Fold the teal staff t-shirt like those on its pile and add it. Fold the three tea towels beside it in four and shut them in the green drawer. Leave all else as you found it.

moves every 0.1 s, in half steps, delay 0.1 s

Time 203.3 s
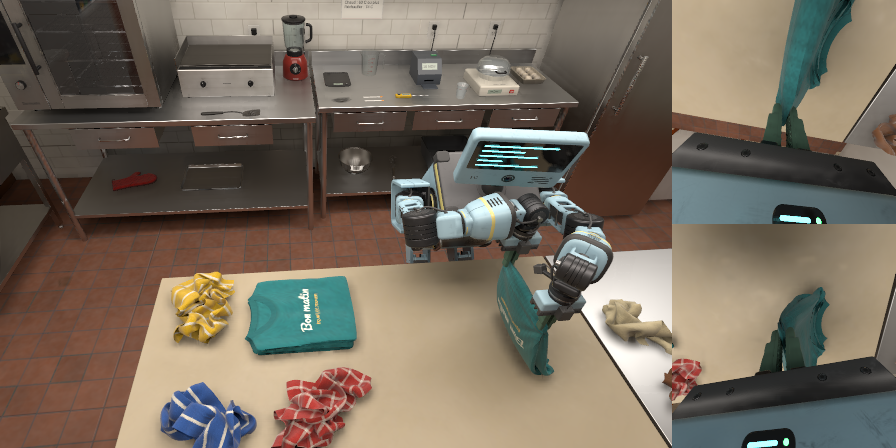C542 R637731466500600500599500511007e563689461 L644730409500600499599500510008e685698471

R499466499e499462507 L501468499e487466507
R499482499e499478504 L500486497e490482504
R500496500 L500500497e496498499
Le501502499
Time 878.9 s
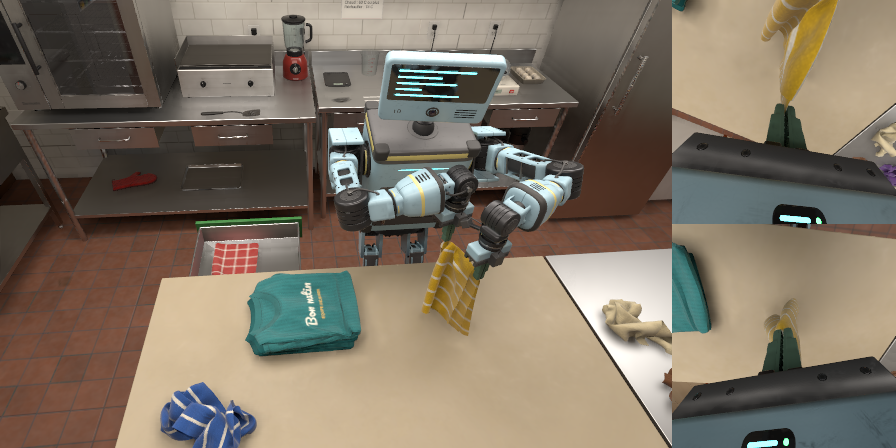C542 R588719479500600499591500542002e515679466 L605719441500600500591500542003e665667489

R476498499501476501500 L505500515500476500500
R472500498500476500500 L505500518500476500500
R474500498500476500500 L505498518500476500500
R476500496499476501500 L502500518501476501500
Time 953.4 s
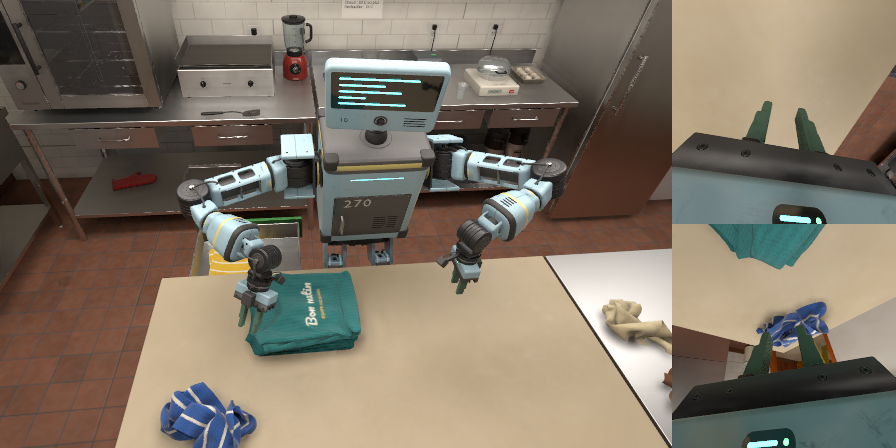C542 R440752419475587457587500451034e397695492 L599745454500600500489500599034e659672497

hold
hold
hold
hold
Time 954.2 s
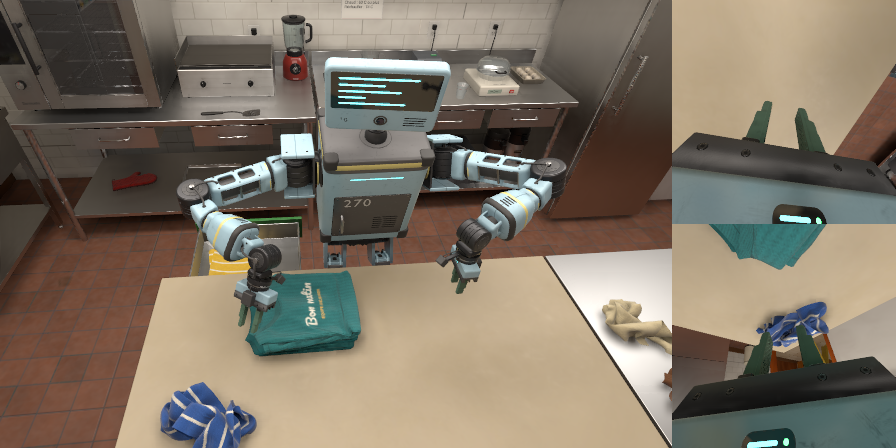C542 R440753418475587457587500451034e398695492 L598745453500600500489500599034e659672497

R476506453
R469508440501500499500
R467510436503498497500
R467510436504498498500
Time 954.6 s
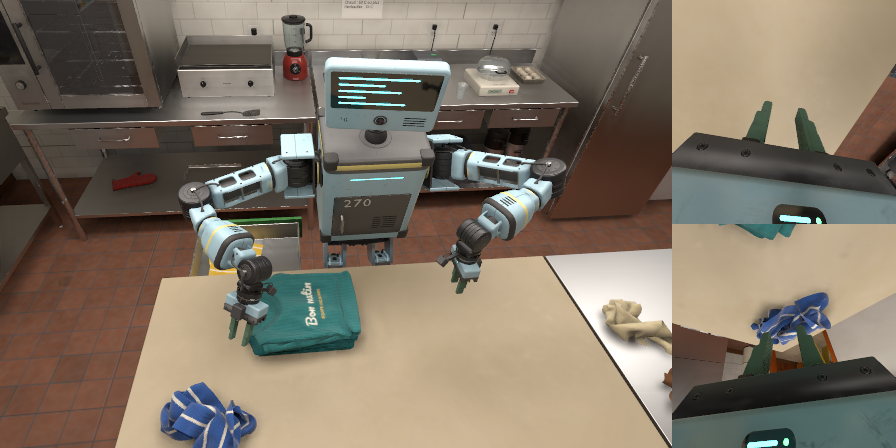C542 R434754407476588458587500451034e399695490 L598745453500600500489500599034e659672497

R467508436504500498500
R466508434
R466508434501500499500e525498468
R467508436503498497500
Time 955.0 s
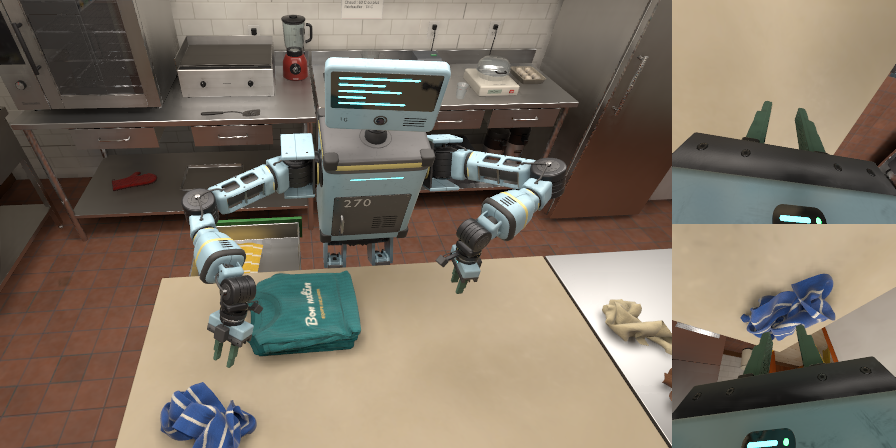C542 R427756393478589460587500451034e404696483 L598745453500600500489500599034e659672497

R467506436
R467510439501500499500
R467510436503500497500
R467510436
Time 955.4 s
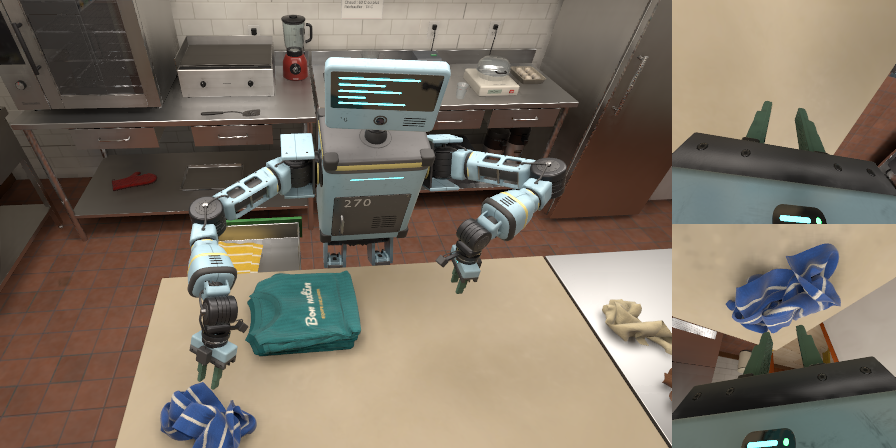C542 R419758379480590461588499452034e411697475 L598745454500600500489500599034e659672497

R472510443501500499500
R475506448501500499500
R478506457503500500500
R482506469
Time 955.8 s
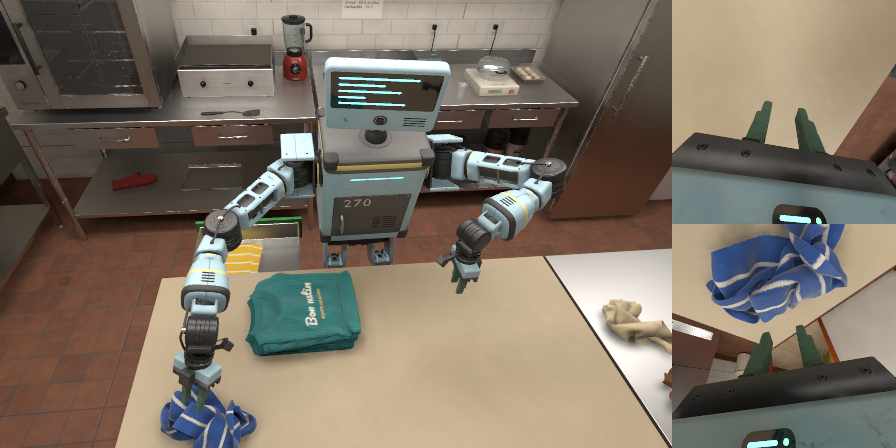C542 R413759366482591463588498452034e424700464 L598745453500600500489500599034e659672497

R488504478
R490502482500500500500
hold
hold
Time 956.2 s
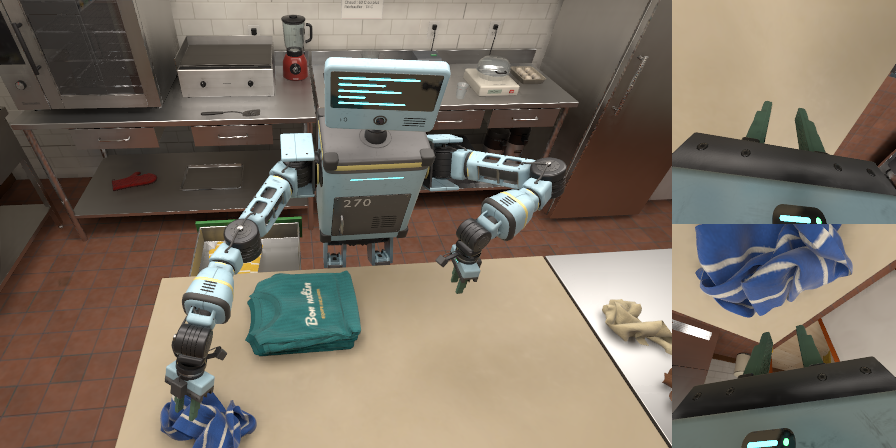C542 R410760361483591463588498453034e439701456 L598745454500600500489500599034e659672497

R494500500
hold
hold
hold
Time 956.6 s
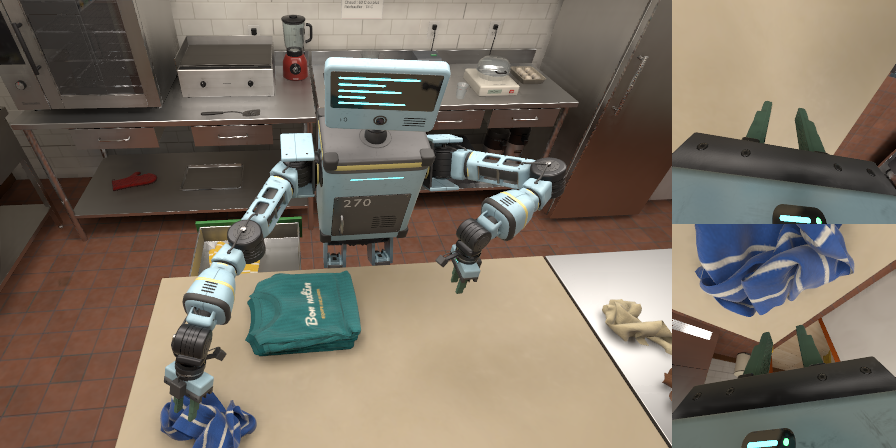C542 R410760361482591463588498453034e441702455 L598745454500600500489500599034e659672497

hold
R500496503499496504500
R503496514500492508500
R504500528499488513500
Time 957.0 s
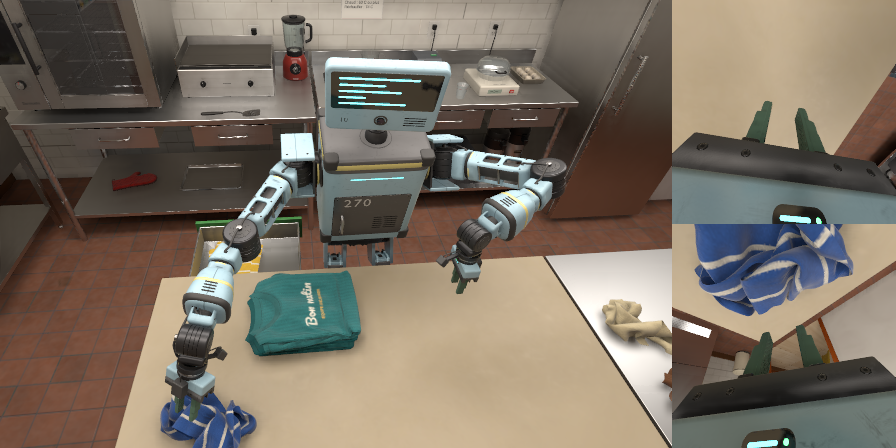C542 R410760362481591463589500454034e438701456 L599745453500600500489500599034e659672497

R505500535498482517500e416484547
R507500539498478517500
R511500541498476520500
R511500541499476521500
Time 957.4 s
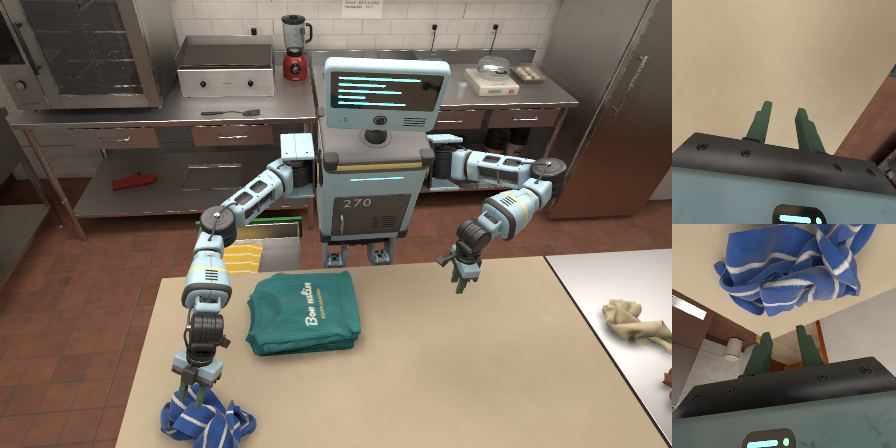C542 R411760370475587459594512467034e420699466 L598745454500600500489500599034e659672497

R511498538499476521500
R509498537496476521500
R508498535496476521500
R508500535498476523500
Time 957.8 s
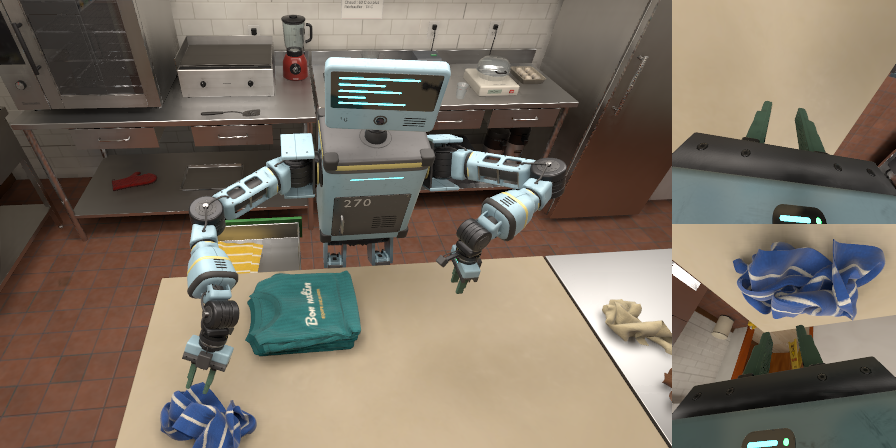C542 R413760379468582452595527484034e410697475 L598745453500600500489500599034e659672497

R508500532499478521500
R506502531499478521500
R505500530498478523500
R505502530498478523497
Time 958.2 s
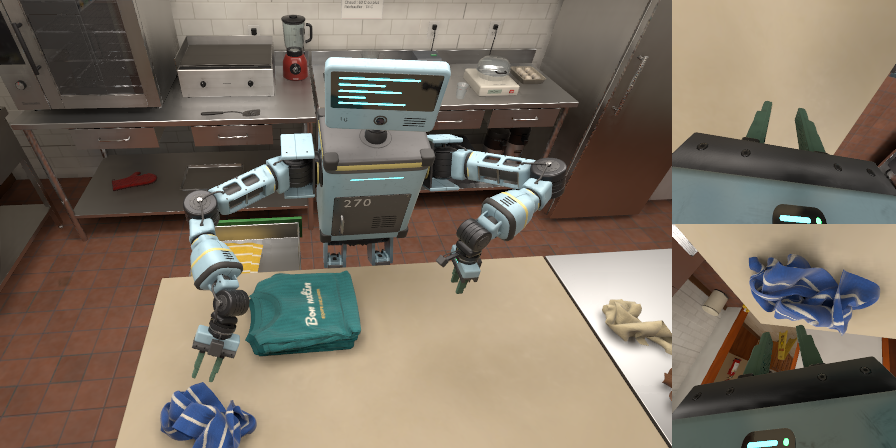C542 R415760387463574444589545502034e403697483 L598745453500600500489500599034e659672497

R505502527499478524500e486494517
R503504525502480524500
R503508525503482525500
R502514524504484528500
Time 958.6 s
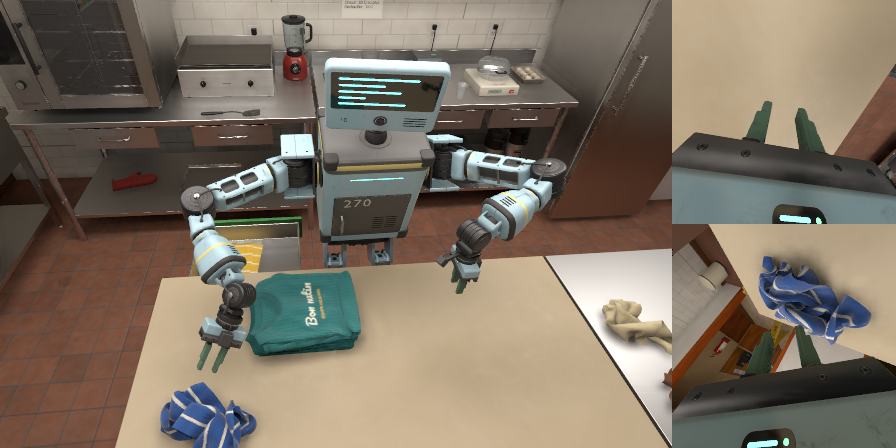C542 R416760392460569439580559514031e401696486 L598745454500600500489500599034e659672497

R502520524504486528500
R503522523502486527500
R503526523504484528500
R503530523504484528500
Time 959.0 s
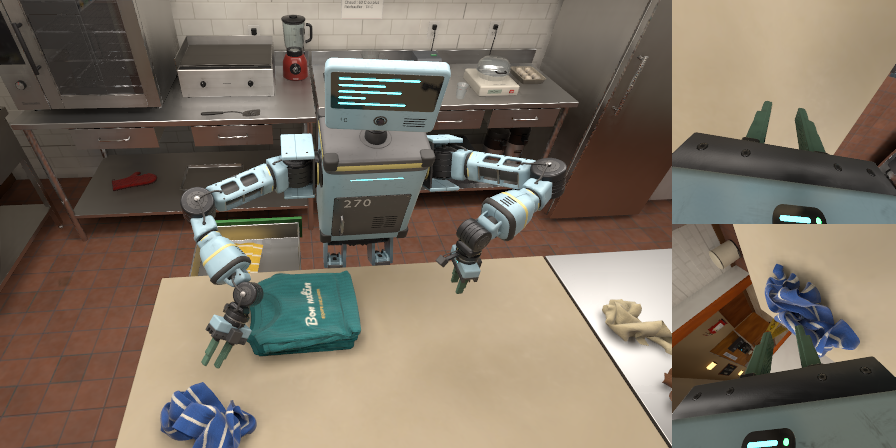C542 R417765397454561436563574525031e401698487 L598745453500600500489500599034e659672497

R503534520504484528500
R503536517504484528500
R503536517504484528500
R502534516503486525500
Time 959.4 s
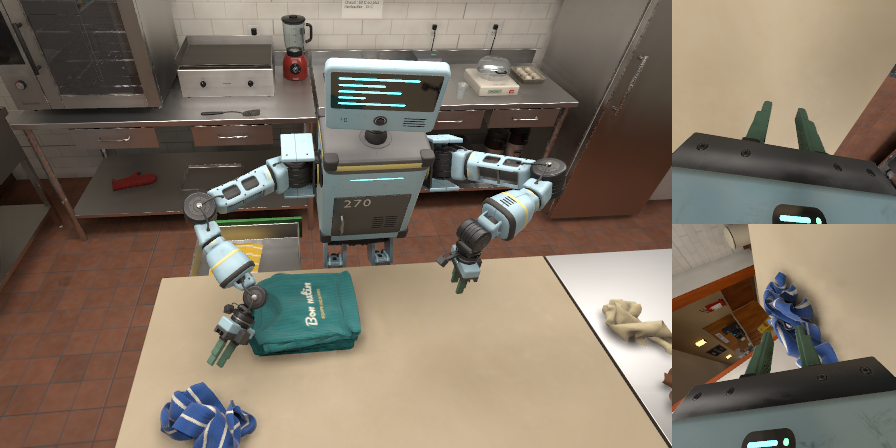C542 R417772402449552431541584534031e402701486 L598745453500600500489500599034e659672497

R502528510502490518500
R500518506500494511500e507502493
R500508503502496504500
hold
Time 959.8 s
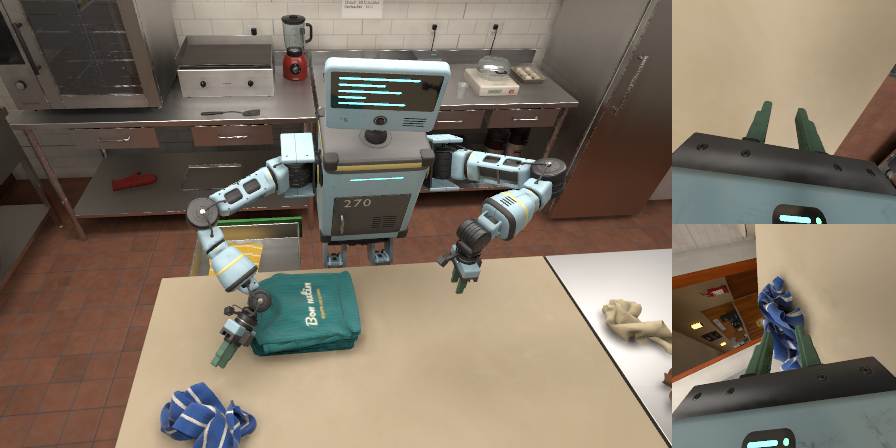C542 R417777404448547429528588538031e403704485 L598745453500600500489500599034e659672497

hold
hold
R496502496
R491506489499500501497
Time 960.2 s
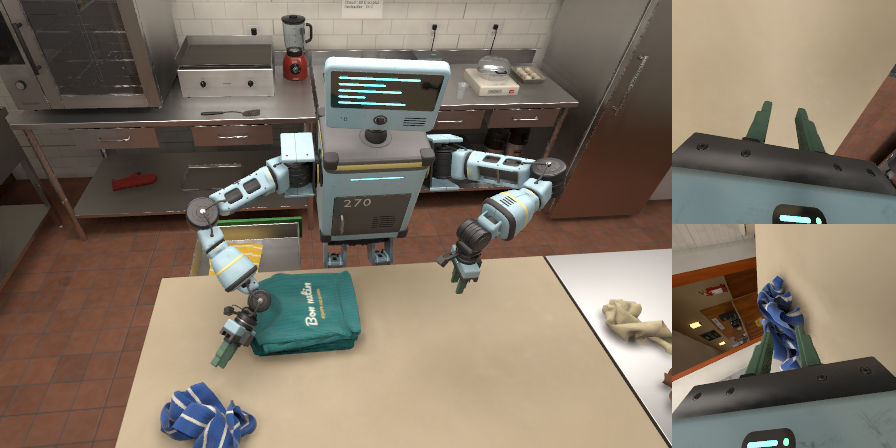C542 R417777404449548429528588539031e403703485 L598745453500600500489500599034e659671497

R488510480
R487512476
R485514475
R484514476
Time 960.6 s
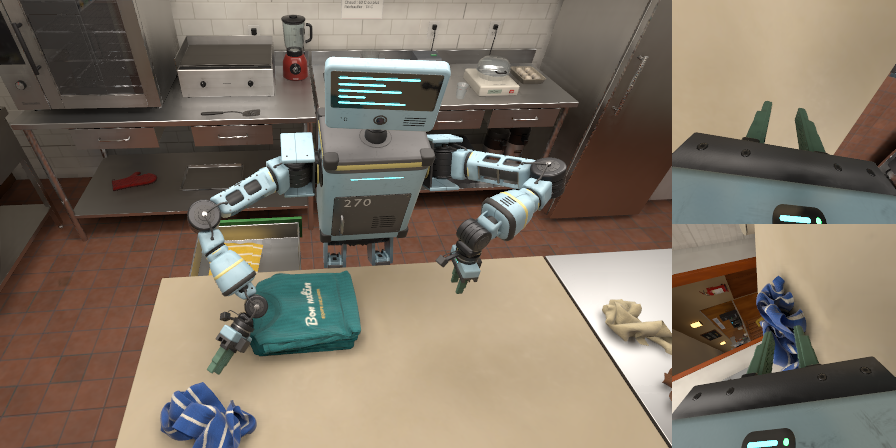C542 R414780399448547428527588538028e405705483 L598745453500600500489500599034e659671497

R488510480
R491508486
hold
R499502499
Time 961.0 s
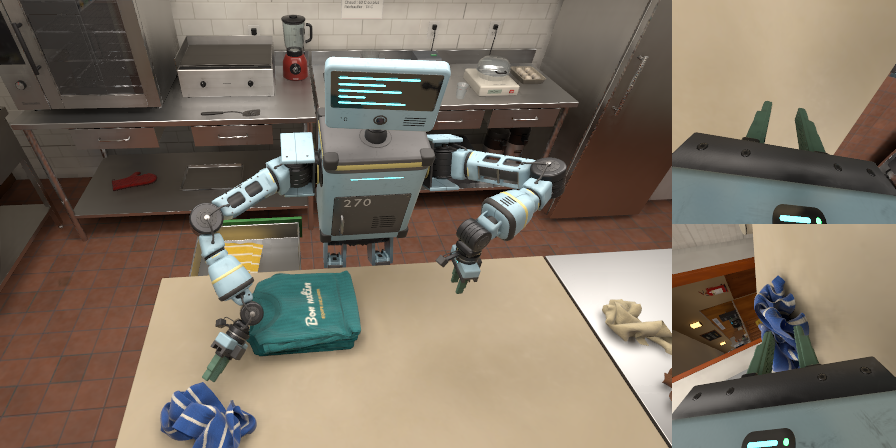C542 R412782396448547428527588538028e406706481 L598745453500600500489500599034e659671497

hold
hold
R498500496
R494500492
R491500486
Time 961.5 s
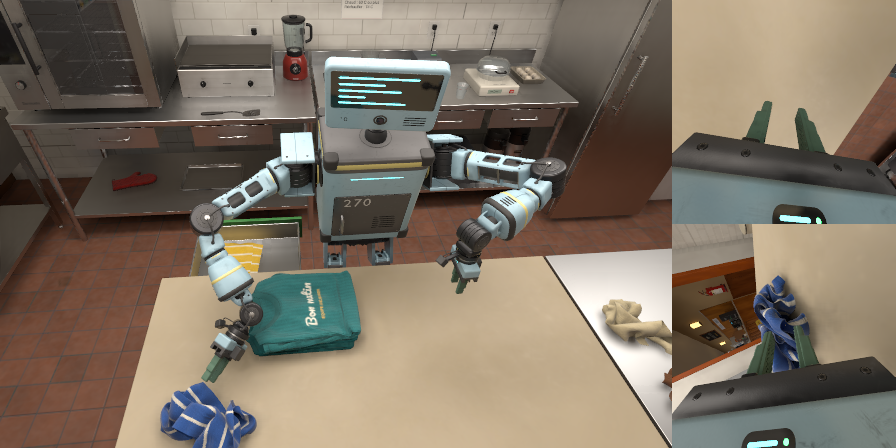C542 R411782395448547428527588538028e406706481 L598745454500600500489500599034e659671497

R488502483
R488502483
R488500483
R488500480
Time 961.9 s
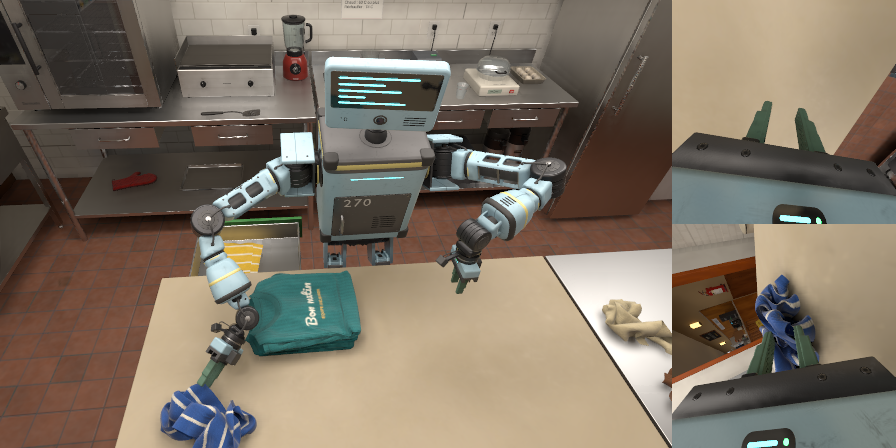C542 R409782391448547428527588538028e407706480 L598745453500600500489500599034e659671497

R488502480
R491502486501500501500
R494500492
R497500494
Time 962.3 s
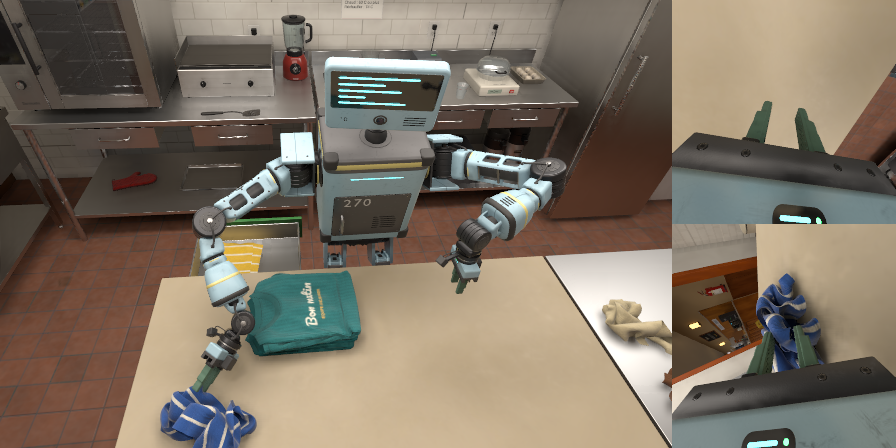C542 R406783388448547429527588538028e409707478 L598745453500600500489500599034e659671497

hold
hold
hold
hold
R500502503500500500493
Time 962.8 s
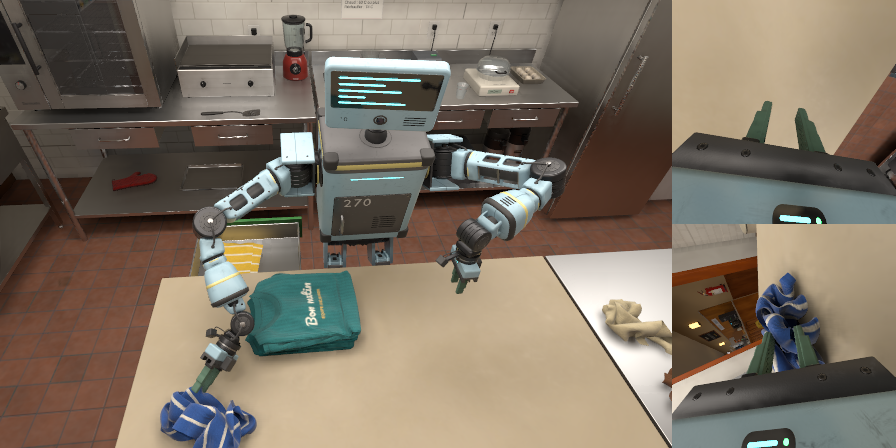C542 R406783387448547429527588538028e409707478 L598745453500600500489500599034e659671497

R500504503500500500485
R501504501
R501504501500500500493
R501504501500500500493
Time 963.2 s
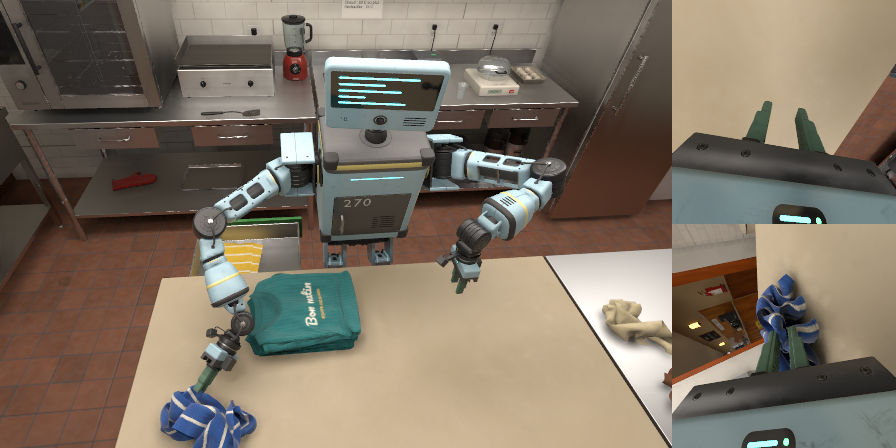C542 R406783388448547429527588538014e409707478 L598745454500600500489500599034e659671497

R501504501500500500503
hold
hold
R500500500500500500495
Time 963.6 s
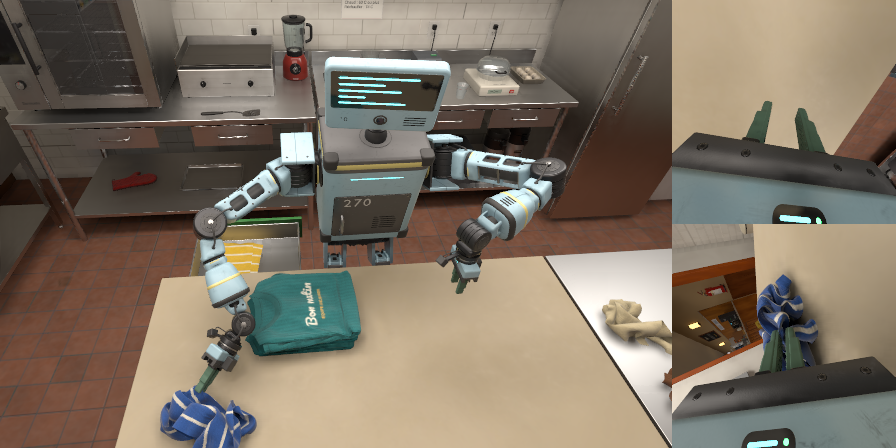C542 R406784388448547429527588538007e409708478 L598745453500600500489500599034e659671497

hold
hold
hold
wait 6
R501482501501500499500e494484500 L501496499500500503500
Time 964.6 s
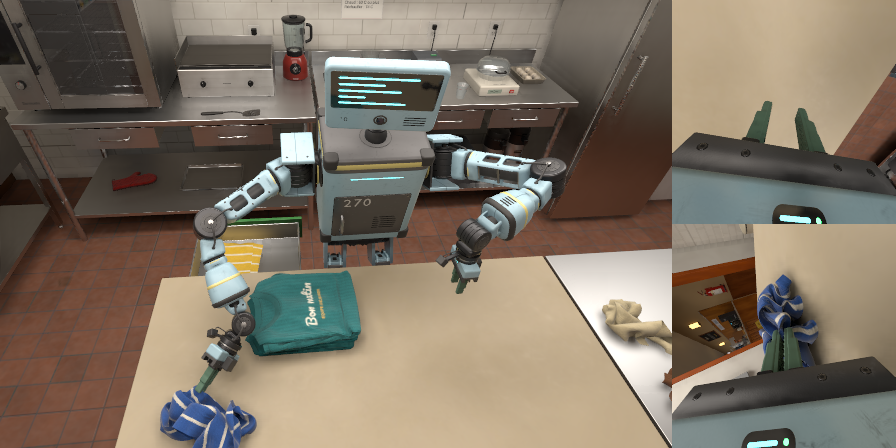C542 R406784388448547429527588538004e409708478 L598745453500600500489500599034e659671497

R503462500504500496500 L504490498499500507500
R504442501507500496500 L506484500497500511500
R507424504508500494500 L507480498498502514500
R509420505508498494500 L507480498498500514500
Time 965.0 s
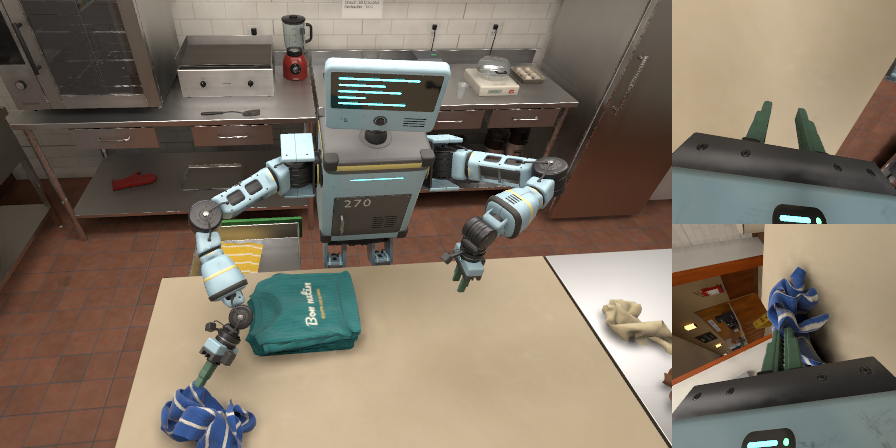C542 R408774388450551430530586541004e406703480 L599742453494600499489500599034e661672500

R509420503508496494500 L507480498498500514500
R510418501507494496500e481462523 L507480498499500516500
R513420501507494496500 L508480497499500516500
R513422501508494497500 L508482497500500514500
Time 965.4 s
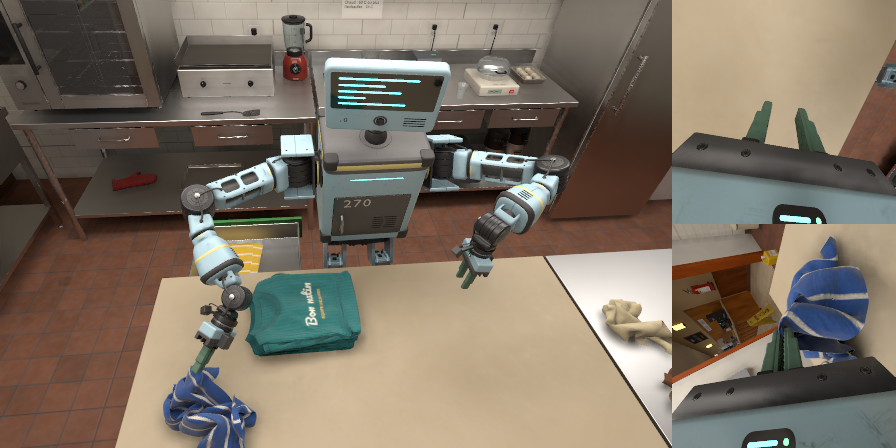C542 R410757389455557432532582547004e401694486 L601738453482598498489500599034e666674506

R513418501508494497500 L508480497498500514500
R511420503507496496500 L507480498498500514500
R514420502507496496500 L506480500499500516500
R516422504507494496500 L506482497499500516500
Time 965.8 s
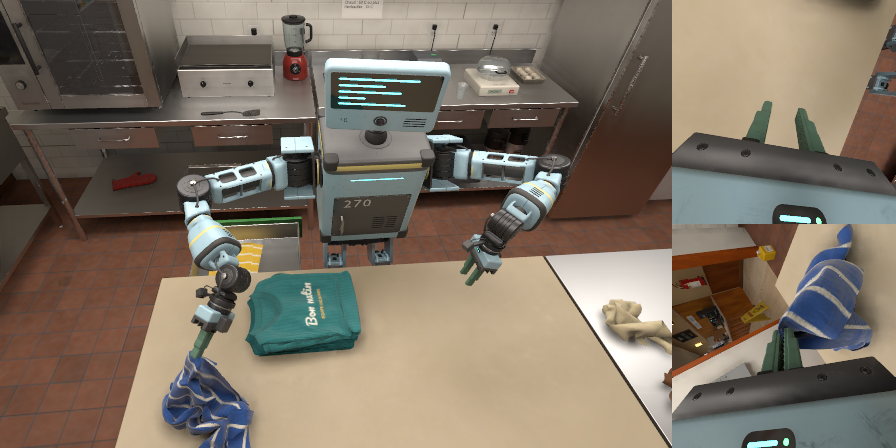C542 R413739389460562433532578553004e399689490 L603733452472596496489500599034e669676511

R517422505507494496500e499472507 L507480496499500516500
R519422507508494497500 L506480497498500514500
R523420505506492497500 L503480497498500514500
R523422505504492498500 L504480496500500514500
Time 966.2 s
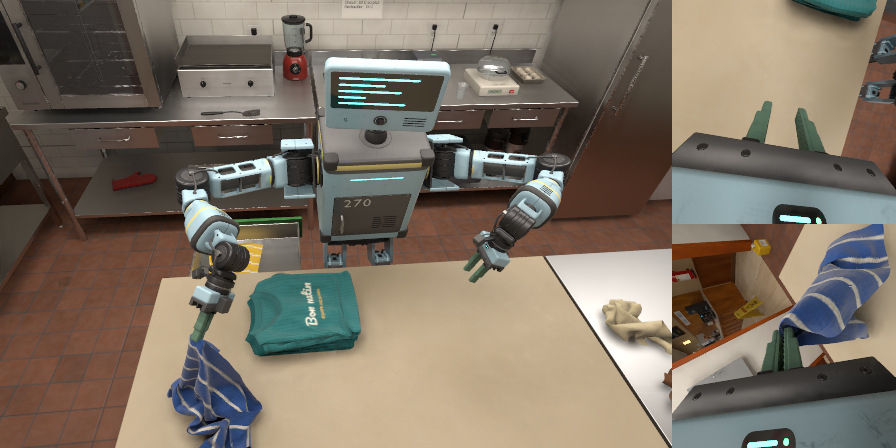C542 R418721390465567435532574559004e398683492 L604729452461592495489501599034e672678515

R524422506504492498500 L504478496500500514500
R526424508504494498500 L504480496498500514500
R527422509503494500500e508466497 L504480496498500514500
R530424509503492500500e511466494 L504480496498500514500
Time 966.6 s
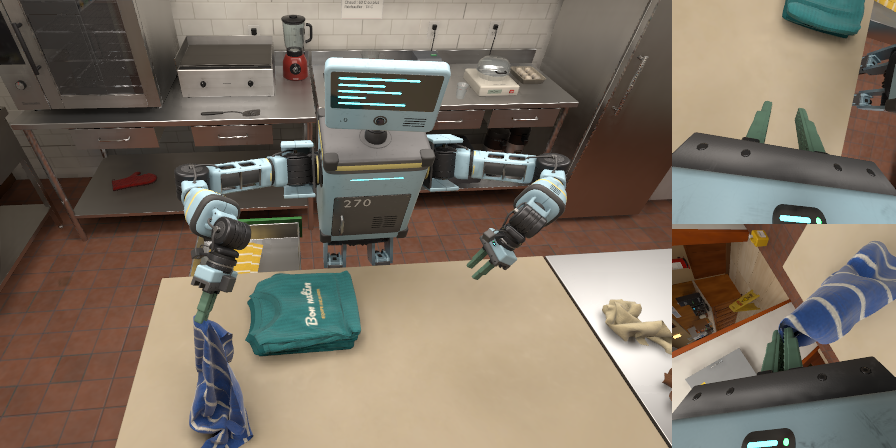C542 R423704392470570435529572563004e399679491 L605724451451587494489500599034e673680518

R531424511504492498500 L504480496498500514500
R534428510504492498500 L504480496499500513500
R534424510504492498500 L503478494499500513500
R536428512504494498500 L501478496499500516500
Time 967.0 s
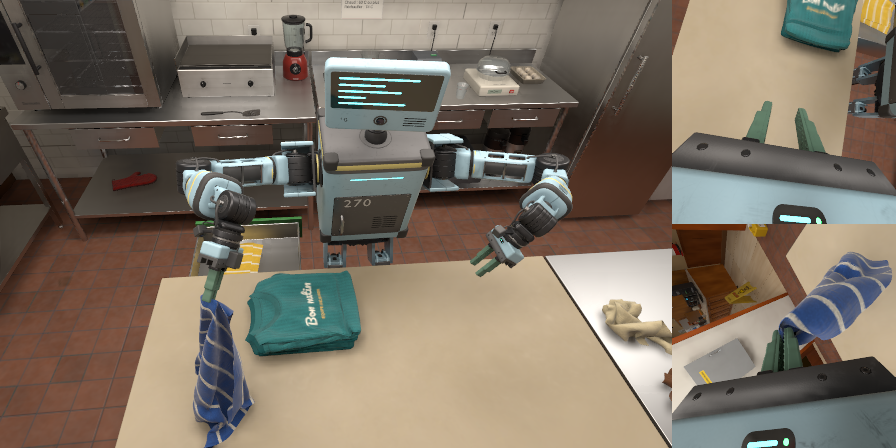C542 R431687394475571435525570567004e402672490 L606720449442581493489500599034e674681521

R540428513504492498500 L503478497499500516500
R540430513504492498500e524462489 L504478496498500514500
R540430513503492500500e525460491 L504478496498500514500
R544430514503492500500e528460491 L503476497499500516500e502498507
